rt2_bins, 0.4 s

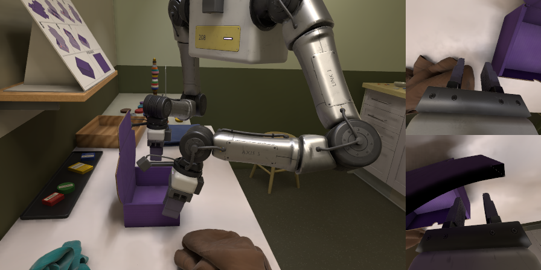R 243 -107 108, 0 -6 -100, -59 -81 5, 38. L 378 201 112, 29 -18 -94, -55 -84 -1, 36. Base. Camera 703 710 507, -60 -73 -33, -78 62 4

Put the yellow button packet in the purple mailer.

0 105 57 126 124 122 102 81 129 128 128 128 128 128 158 128 128 128
